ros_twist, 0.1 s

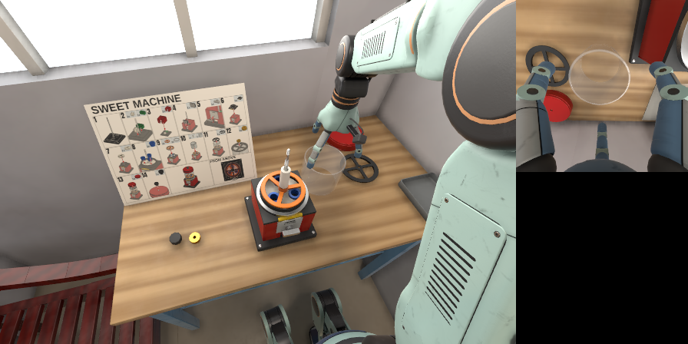R 437 -124 159, 0 0 -100, 51 86 0, 142, tips 0 -81 147, 70 41 146, -70 41 146. Base. Camera 63 189 619, 59 -17 -79, -28 -96 0

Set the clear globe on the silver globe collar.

twist: {linear: {x: 0.007, y: -0.012, z: -0.045}, angular: {x: 0.00, y: 0.00, z: 0.00}}
gripper: {position: 0.142}
thumb: {thumb_x: 0.000, thumb_y: 0.000, thumb_z: 0.000}
index: {index_x: 0.000, index_y: 0.000, index_z: 0.000}
middle: {middle_x: 0.000, middle_y: 0.000, middle_z: 0.000}
cmd_vel: {linear: {x: 0.000, y: 0.000}, angular: {z: 0.00}}
